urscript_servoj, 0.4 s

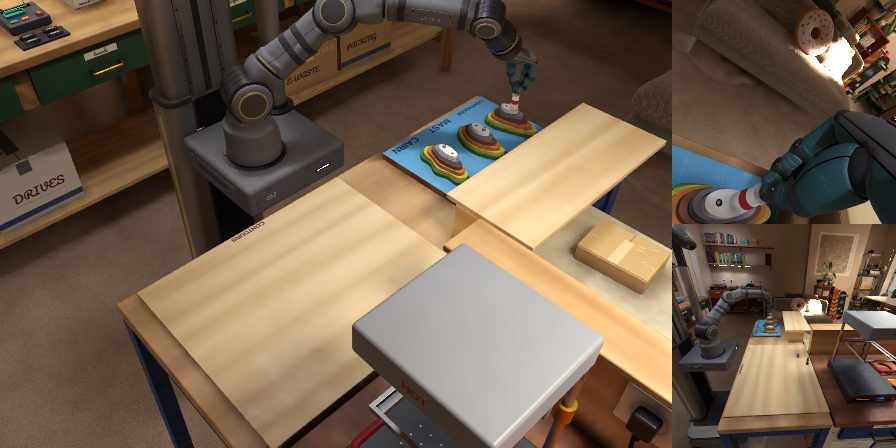R joints -70 47 -43 56 51 54 -37, 430 485 131, 0 0 -100, 42 91 0, 0, tips 13 35 104, 18 43 105, 4 38 105. Torso joints 480. Base. Camera 1122 -652 916, -55 47 -69, 66 75 -2
servoj([-1.2193, 0.8206, -0.7419, 0.9855, 0.8963, 0.9493, -0.6545])
rq_move(255)
set_thumb([0.013, 0.035, 0.104])
set_index([0.018, 0.043, 0.105])
set_middle([0.004, 0.038, 0.105])
set_torso([0.480])
set_base([0.000, 0.000, 0.0000])

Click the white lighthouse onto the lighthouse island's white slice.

servoj([-1.2184, 0.8230, -0.7403, 0.9853, 0.8968, 0.9481, -0.6549])
rq_move(215)
set_thumb([0.012, 0.026, 0.104])
set_index([0.018, 0.051, 0.105])
set_middle([0.004, 0.054, 0.105])
